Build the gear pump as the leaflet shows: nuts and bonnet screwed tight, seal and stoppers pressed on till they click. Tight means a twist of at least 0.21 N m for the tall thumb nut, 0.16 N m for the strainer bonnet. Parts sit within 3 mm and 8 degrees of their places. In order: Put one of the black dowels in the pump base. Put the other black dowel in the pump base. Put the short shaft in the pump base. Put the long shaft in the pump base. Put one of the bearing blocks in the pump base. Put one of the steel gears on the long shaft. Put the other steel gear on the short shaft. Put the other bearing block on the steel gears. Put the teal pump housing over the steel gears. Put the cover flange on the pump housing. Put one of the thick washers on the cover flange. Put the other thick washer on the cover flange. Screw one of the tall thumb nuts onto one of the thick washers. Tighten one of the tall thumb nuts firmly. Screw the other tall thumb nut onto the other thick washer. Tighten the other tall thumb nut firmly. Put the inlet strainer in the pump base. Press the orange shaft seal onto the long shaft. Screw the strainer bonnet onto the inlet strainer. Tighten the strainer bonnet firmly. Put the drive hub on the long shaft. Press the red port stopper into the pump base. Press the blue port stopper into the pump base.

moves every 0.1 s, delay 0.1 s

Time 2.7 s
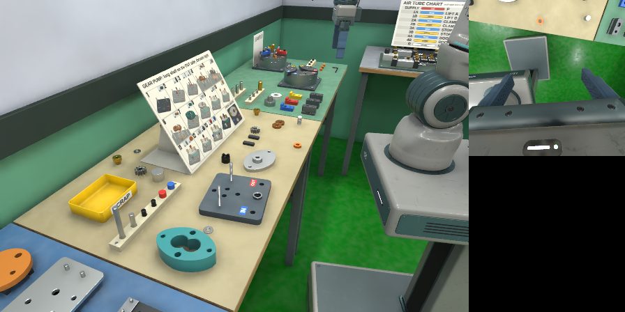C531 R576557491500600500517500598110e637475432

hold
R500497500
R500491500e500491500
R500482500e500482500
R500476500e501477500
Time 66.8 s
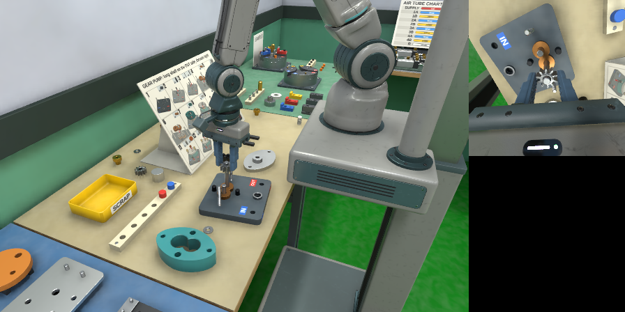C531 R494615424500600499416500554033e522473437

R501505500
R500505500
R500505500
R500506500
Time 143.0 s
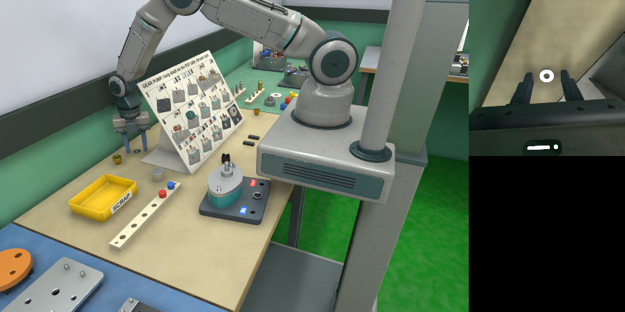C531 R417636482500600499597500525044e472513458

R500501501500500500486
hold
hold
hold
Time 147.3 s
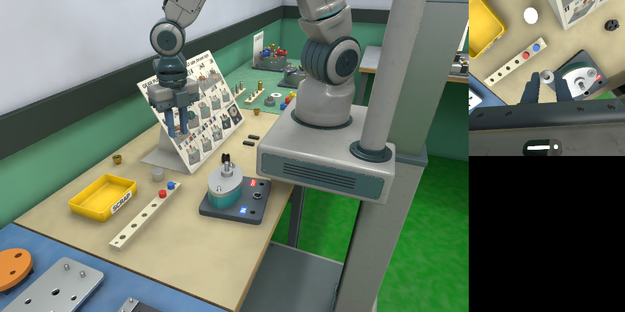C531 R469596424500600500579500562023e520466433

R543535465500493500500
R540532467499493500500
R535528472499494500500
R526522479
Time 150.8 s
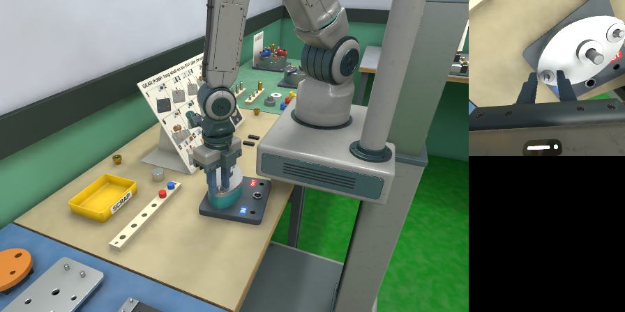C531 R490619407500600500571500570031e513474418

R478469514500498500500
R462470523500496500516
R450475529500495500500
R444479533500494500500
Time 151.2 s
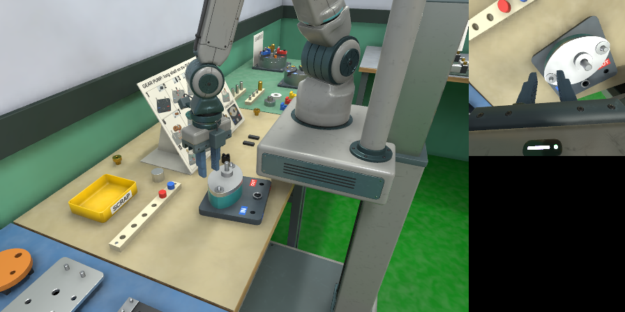C531 R476605415500600499568501574047e516469428

R442480535500493500500
R442480535500493500500
R443481534501492500500
R443481533501492500500
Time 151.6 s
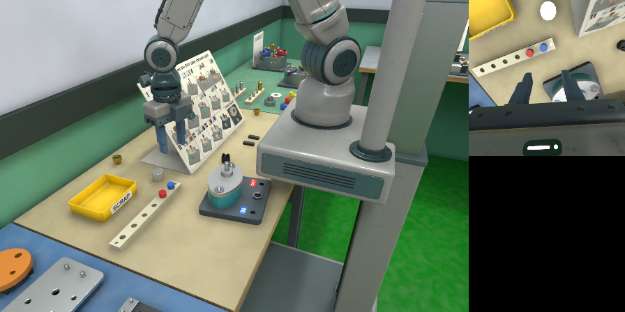C531 R455598428500600499561501579047e509471437

R443481534500492500500
R442483535500492501500
R442488536500492501500
R444500536500493500500
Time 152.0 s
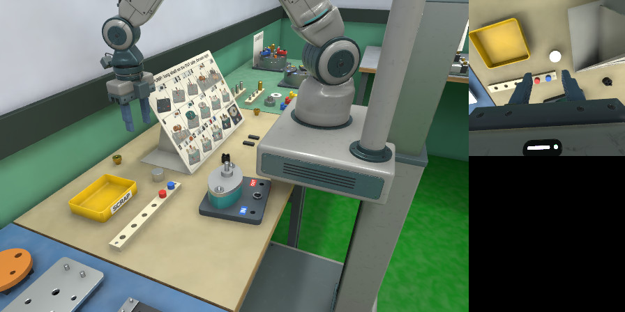C531 R428590445500600499549501587047e498478445

R447515536500494500500
R455532534500495501500
R467548530500496501500
R481557523
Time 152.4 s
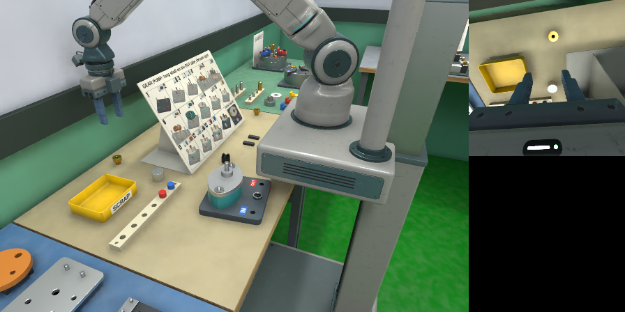C531 R410598458500600499543501590047e482494453

R492559515500499501500
R499550507
R501535502
R501520500
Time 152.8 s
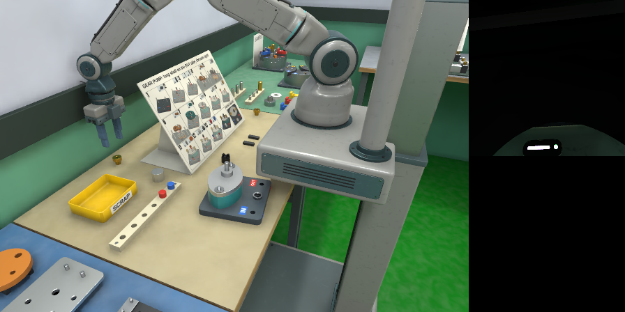C531 R407622463500600499542501591047e475507456

hold
R500502499
R500500499
hold
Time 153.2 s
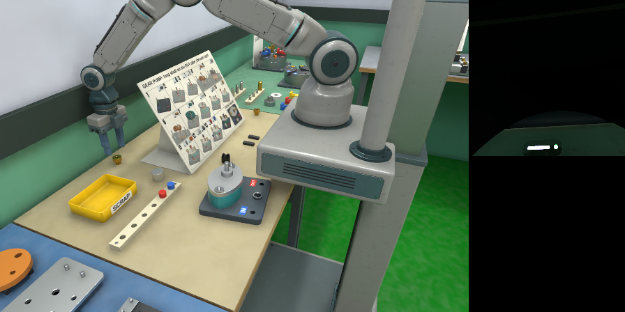C531 R407624463500600499542501591047e474508456

R500502500500499500500
R500506501500496500500
R500512501500494500500
R500516501500494500500
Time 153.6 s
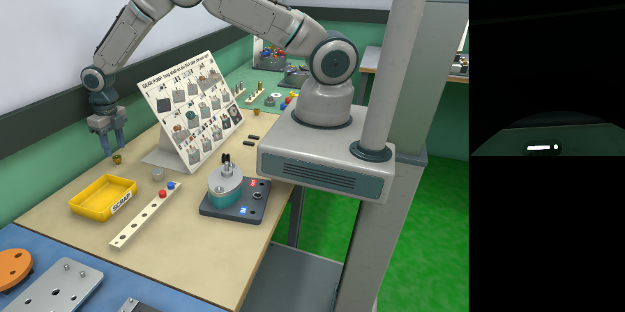C531 R407627463500600499537501593047e473510457

R500515500500495500500
R500512500
R500507500
hold
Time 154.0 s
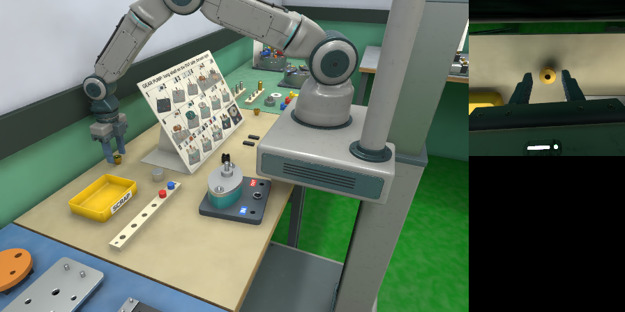C531 R407632463500600499533501594047e472514457

hold
R500500500500500500486
hold
hold
hold
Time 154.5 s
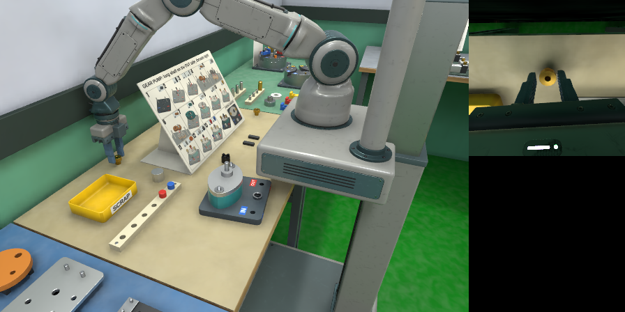C531 R407632463500600499533501594033e472514457

R500500500500500500484
hold
hold
hold
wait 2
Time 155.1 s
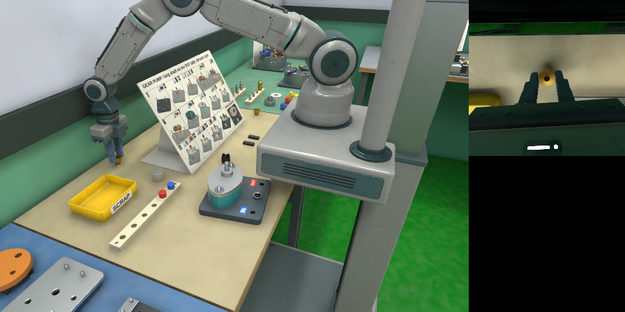C531 R407632463500600499533501594026e472514457

R500491501
R500480501
R500469500
R501464500
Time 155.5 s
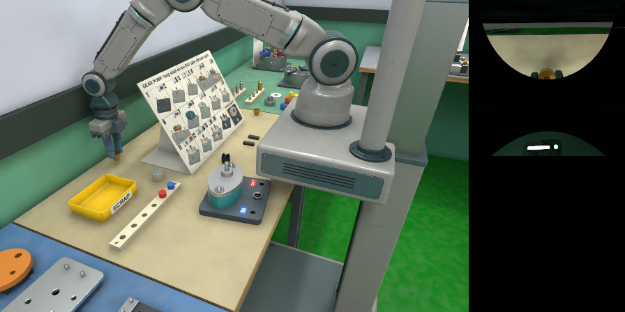C531 R407625463499600499533501594026e474509457

R500461500
R500460500
R500461500
R500461500
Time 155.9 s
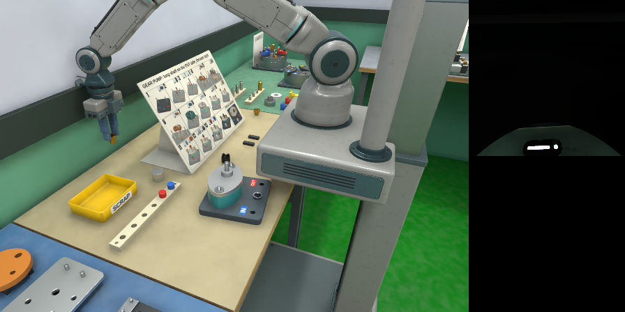C531 R407607463500600499533501594026e479499456

R500461500
R501460500500499500500
R503457500500497500500
R507452499500493500500
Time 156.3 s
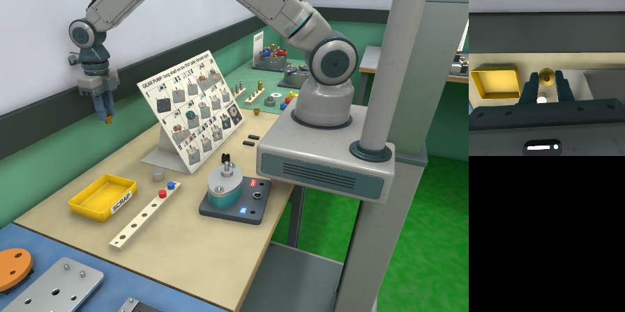C531 R407592463499600499531501595026e485491456

R515446498500483500500
R524445496500473500500
R529452495500464499500
R530463494501459499500
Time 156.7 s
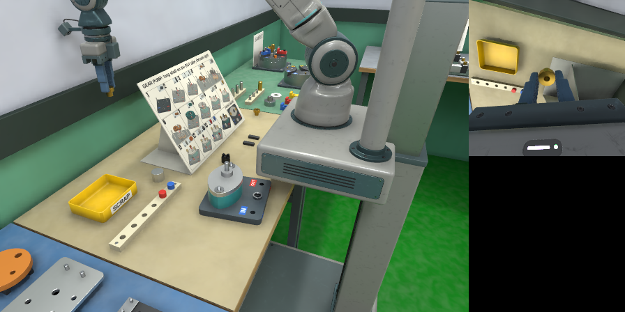C531 R417568462499600499488501599026e498478458

R529474495501456499500
R529482495500455500500
R529489495500456500500
R528495495500456500500
